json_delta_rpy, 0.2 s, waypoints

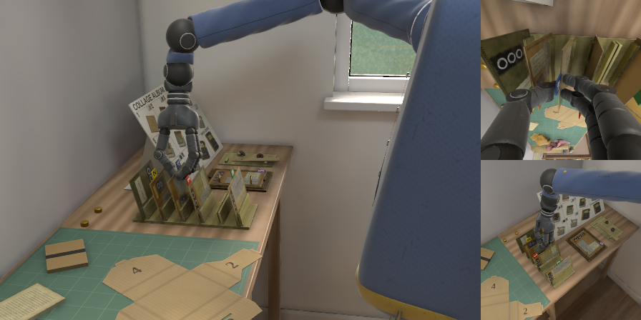R 791 -199 116, -15 30 -94, -93 -36 4, 0, tips 0 -10 176, 15 12 177, -15 9 178. Base. Camera -85 861 654, 51 -79 -35, -85 -53 -2

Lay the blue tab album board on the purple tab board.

{"arm": {"position": {"x": 8.5, "y": 5.3, "z": 30.0}, "rotation": {"roll": -1.6, "pitch": 4.4, "yaw": -0.1}, "thumb": {"thumb_x": 0.0, "thumb_y": 9.9, "thumb_z": -5.1}, "index": {"index_x": 0.0, "index_y": -7.6, "index_z": -3.3}, "middle": {"middle_x": 0.0, "middle_y": -9.0, "middle_z": -4.0}}}
